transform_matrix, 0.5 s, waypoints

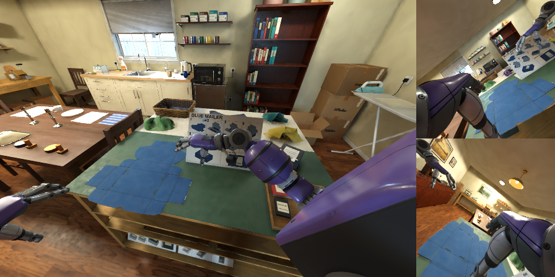R 498 -214 224, 37 34 -86, 65 58 50, 96, tips 15 -12 123, 21 106 124, 4 106 125, -13 107 122. L 500 208 226, 38 -34 -86, -64 58 -50, 96, tips 15 12 123, 21 -106 124, 4 -106 125, -12 -107 122. Base. Head -33 35. Camera 103 -48 609, 69 -44 -57, -54 -84 0
right matrix: -0.666 0.645 0.375 0.498 0.746 0.575 0.335 -0.214 0.001 0.503 -0.864 0.224; gripper: 0.096; thumb: 0.015 -0.012 0.123; index: 0.021 0.106 0.124; middle: 0.004 0.106 0.125; ring: -0.013 0.107 0.122
left matrix: -0.670 -0.640 0.377 0.500 -0.743 0.579 -0.336 0.208 -0.003 -0.505 -0.863 0.226; gripper: 0.096; thumb: 0.015 0.012 0.123; index: 0.021 -0.106 0.124; middle: 0.004 -0.106 0.125; ring: -0.012 -0.107 0.122
base: 0.000 0.000 0.000
head: -0.573 0.612

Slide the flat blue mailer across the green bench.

right matrix: -0.666 0.646 0.374 0.499 0.746 0.575 0.335 -0.213 0.001 0.502 -0.865 0.223
left matrix: -0.670 -0.640 0.376 0.500 -0.742 0.579 -0.337 0.209 -0.002 -0.504 -0.863 0.225
base: 0.028 0.041 -0.076
